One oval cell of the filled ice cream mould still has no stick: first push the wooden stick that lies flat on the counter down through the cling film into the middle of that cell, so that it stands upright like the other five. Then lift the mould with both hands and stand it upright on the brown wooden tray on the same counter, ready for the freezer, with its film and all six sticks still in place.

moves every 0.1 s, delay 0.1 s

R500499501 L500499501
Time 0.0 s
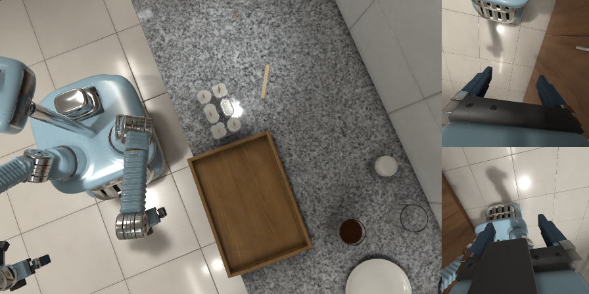C584 R347794183500600500407500463094e309773243 L441795221500600500593500537094e433775290

R500496501 L500496501
R500490501e501492500 L500490501e500492499
R499482501e500483500 L499482500e500483499
R499475501e501477499 L499475501e500477499
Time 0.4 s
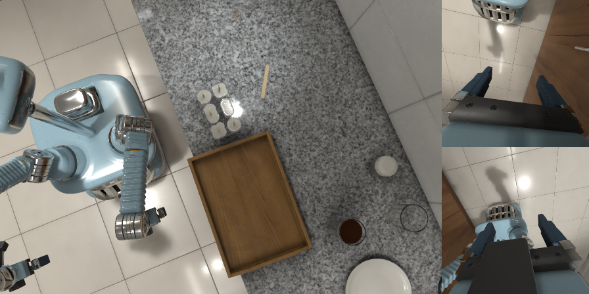C584 R347792183500600500407500463094e310772242 L441792221500600500593500537094e433774290

R500471500e503478498 L500471501e499478496
R500472500e504478498 L500472501e499478496
R500476501e501478499 L500476500e500478498
R499477501e500478500 L499477501e500478499
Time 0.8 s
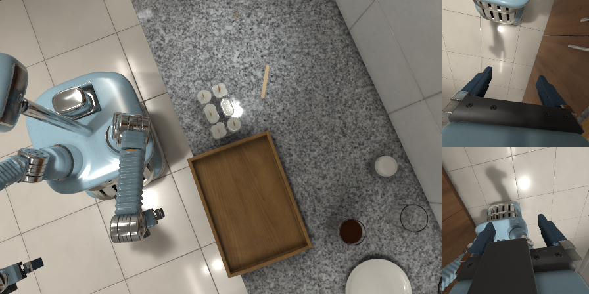C584 R347781183500600500407500463094e310763242 L441782221500600500593500537094e433765289

R499477501e500478500 L499477501e500478500
R499477501e501478500 L500477501e500478500
R500480501e499478500 L500480501e501478501
R500486501e496480501 L500486501e501480504
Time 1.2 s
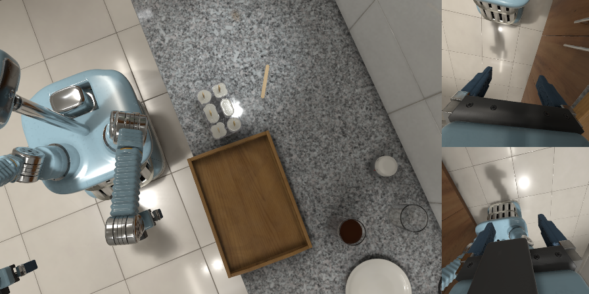C584 R347772183500600500407500463094e310752242 L441772221500600500593500537094e433754290

Le501489503
hold
hold
hold
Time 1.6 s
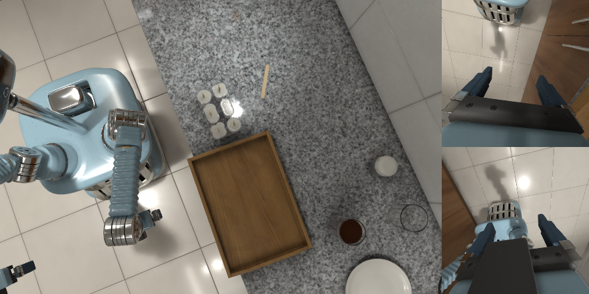C584 R347771183500600500407500463094e309749243 L441771221500600500593500537094e433751291

hold
L511497499497508501460
L524497497493517503460
L536496497490525505464
L541495498488530505500
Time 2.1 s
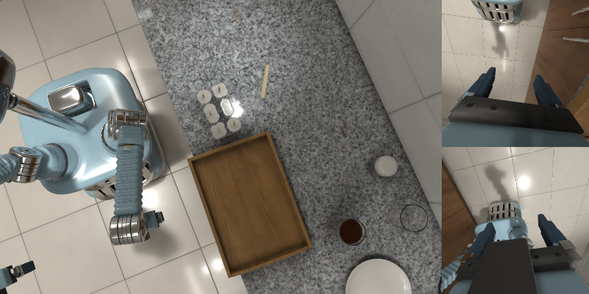C584 R347771183500600500407500463094e309749243 L446771220498600496596503527074e435751291

L542493499485533503500
L537492502484533501500
L532490506483533498500
L526490510483533496500
